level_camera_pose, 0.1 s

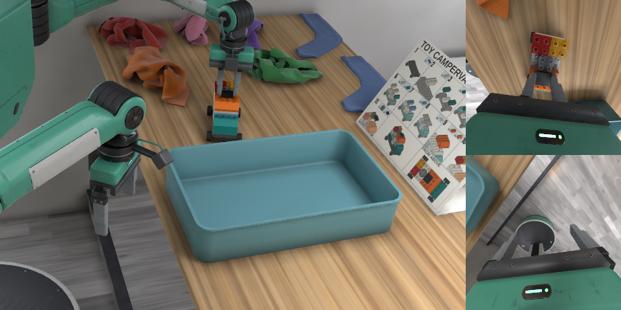R -128 799 948, 0 100 0, -28 0 -96, 110. L 77 905 1589, 0 100 -4, 100 0 2, 31. Base. Camera 1025, 6 57 82, 99 -10 0
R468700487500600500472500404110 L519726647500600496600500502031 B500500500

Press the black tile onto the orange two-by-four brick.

L520728647499600496600501502021
